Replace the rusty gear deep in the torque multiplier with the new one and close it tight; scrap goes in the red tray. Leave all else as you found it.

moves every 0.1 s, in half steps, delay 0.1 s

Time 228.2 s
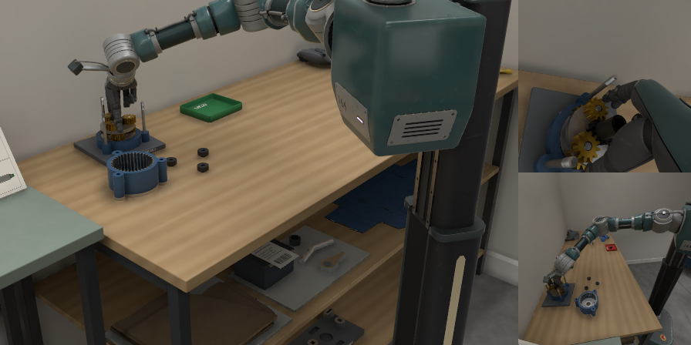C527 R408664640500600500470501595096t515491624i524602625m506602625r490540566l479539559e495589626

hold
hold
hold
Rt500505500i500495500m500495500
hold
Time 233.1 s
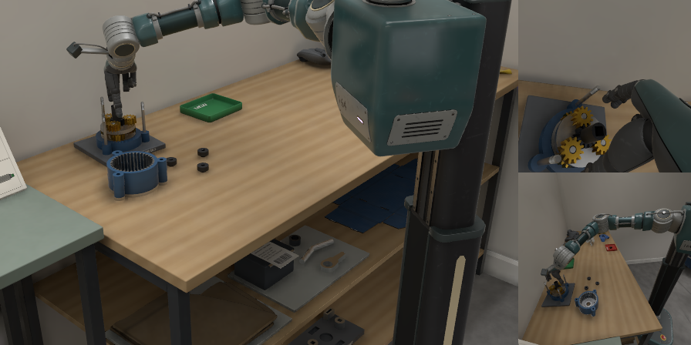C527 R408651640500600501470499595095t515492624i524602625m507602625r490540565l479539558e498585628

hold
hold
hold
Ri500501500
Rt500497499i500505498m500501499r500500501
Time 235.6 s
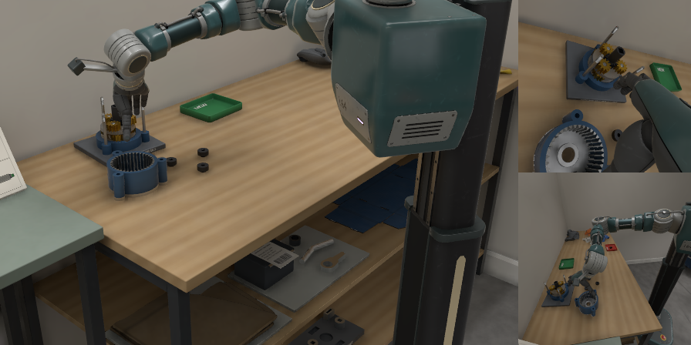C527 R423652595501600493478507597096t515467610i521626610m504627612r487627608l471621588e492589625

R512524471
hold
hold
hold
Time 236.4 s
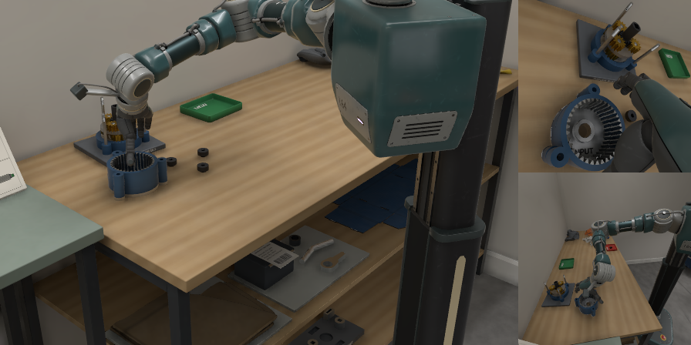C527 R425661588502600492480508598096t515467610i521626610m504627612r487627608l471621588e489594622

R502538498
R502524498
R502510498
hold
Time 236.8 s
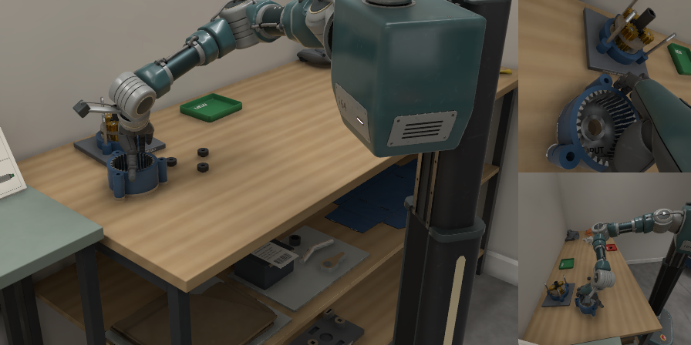C527 R425671588502600492479509597096t515467610i521626610m504627612r487627608l471621588e488597621

hold
hold
Rt500505503i500497503m500495504r500495504l501495505
hold
Rt500505503i500496503m500495504r500495504l501495505
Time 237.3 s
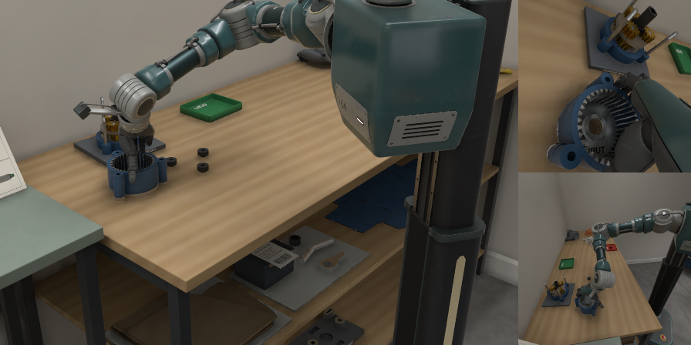C527 R426671588502600492479508597096t515468611i521625611m504626612r487626608l471620589e488597621

Ri500495504m500495504r500496504l500494505
Rt500501501m500495503r500496503
Ri500501499m500494503r500495504l500495504
Ri500497501m500498500r500495503l500501500
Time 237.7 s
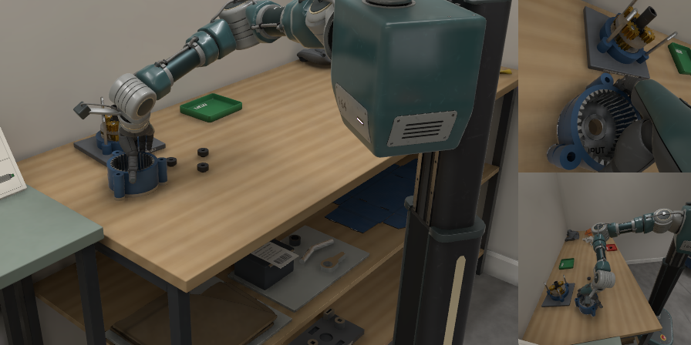C527 R426671588502600492479508597096t515473614i521621614m504619618r487620614l472611597e488597621

Rt500515507i500489505m500494501l500501499
Rt502537512i500478508m500488502
Rt505554510i499470508m500483503
Rt505547504i499474506
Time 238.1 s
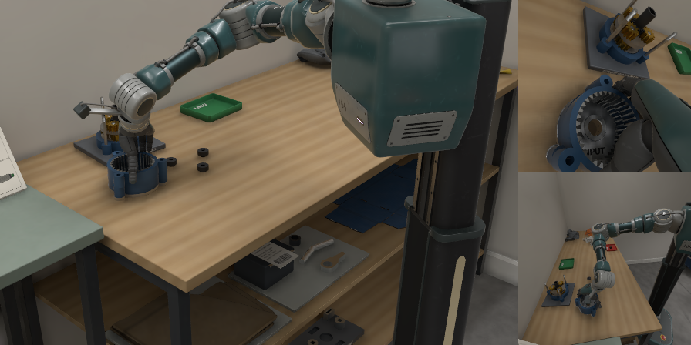C527 R425671588502600492479508597096t515487621i521614618m504614619r487615617l472609599e488597621

Rt504548500i499469507m500482505r500496503l500499501
Rt502548499m501481505r500495503
Ri499467507m501479504r500495503l499498501
Rt500547498i499466507
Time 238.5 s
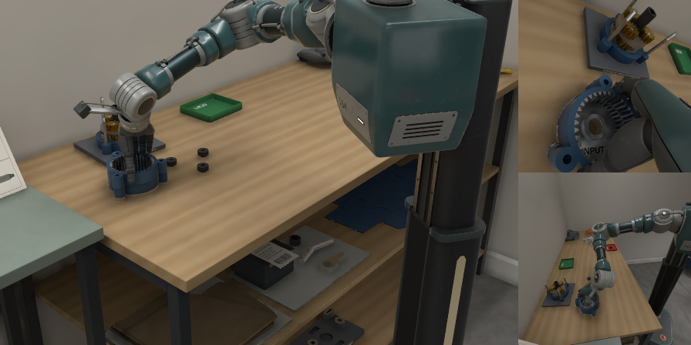C527 R426671588502600492479508597096t518494624i521614618m504614620r487612619l472608600e488597621

hold
R502502498
R502490498t499548498i500467507m501481503
R502466500
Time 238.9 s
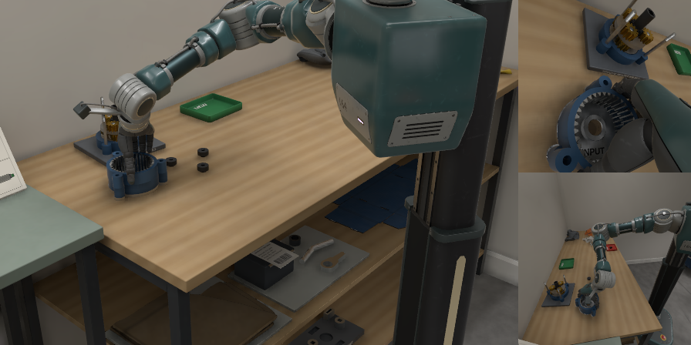C527 R426671588502600493479507597096t518493623i521613619m504613621r487610620l471606601e488597621

R496438512
R490416529
R488408545500498500500
R482412558t499549498m501481502
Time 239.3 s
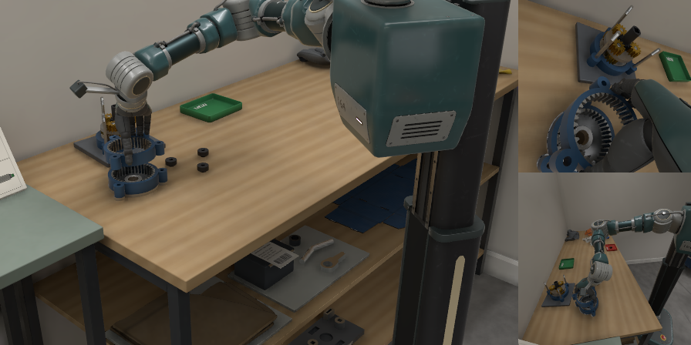C527 R424661591502600492479508597096t517492623i522613619m504613621r487610620l471606601e490593623

R478428570
R475444577500498502500
R472456583r501493502
R472468587502498500500
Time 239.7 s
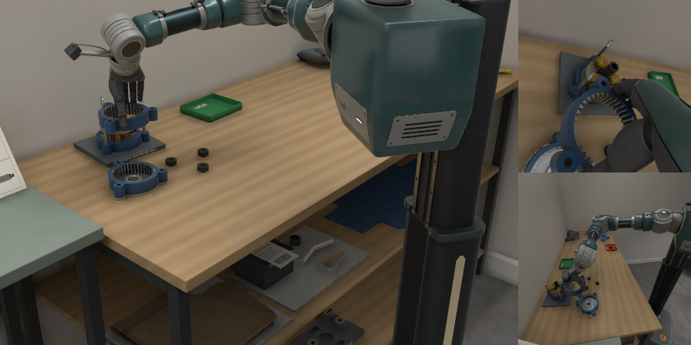C527 R418646608502600492477509597096t515492623i522613619m505613621r487610620l471606601e496586627

R469478589
R469484591t502550498r500496501
R474488583502498502500
R478498572
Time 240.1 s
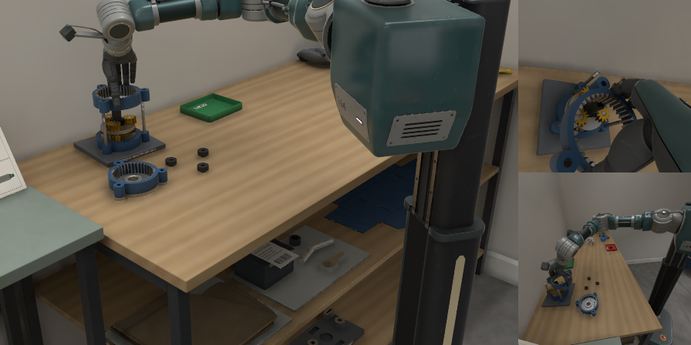C527 R412643625503600492476509597096t515491623i522612619m505612621r488609621l471606601e497584628

R485510550
R492522525e487506494
R499520508i497468506m500482502r501495501e490500497
hold
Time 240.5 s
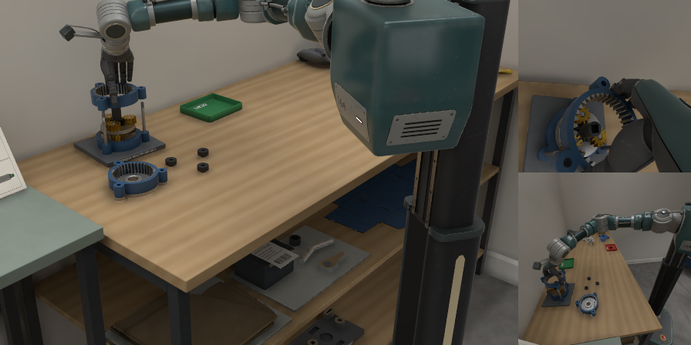C527 R408646637502600492475508597096t515491623i522612619m505613621r487609621l471606600e496585627

hold
Rm501482502r501492502
hold
R502494498502500500500
R502496502
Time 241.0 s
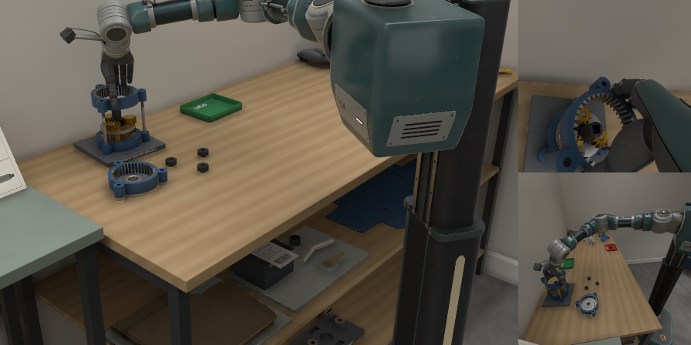C527 R407647637502600492475508597096t516491623i521612619m504612621r487608621l471606600e496584627

R501498504502500498500
R501498504504500499500
R502498502
R502500500
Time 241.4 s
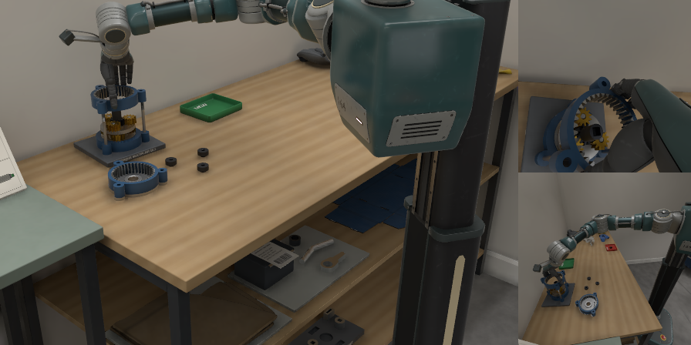C527 R407648638503600494475506597096t516491623i521612619m504612622r487608621l471606600e495585627

R502502498
R502504498
R502508498
R503510496
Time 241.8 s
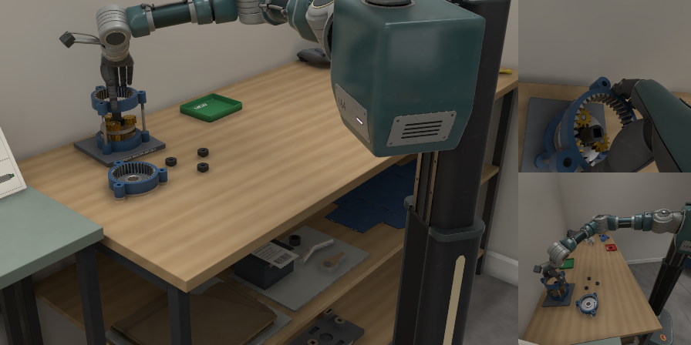C527 R407649639502600495476506597096t516491623i521612619m504612622r487608621l471606600e495585627

R502506498
R503504496
R503504496t499550498m501483502r502493502
R503504496
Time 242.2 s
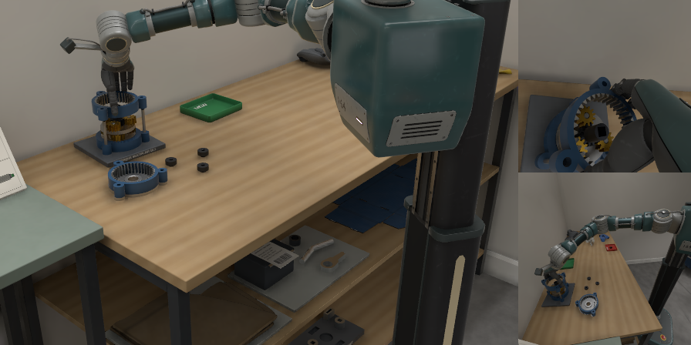C527 R407653639503600495476506597096t516491623i521612619m504612622r487608621l471606600e495586626

R502504498
R502504498r502495501
R503504496500498500500
R503504496
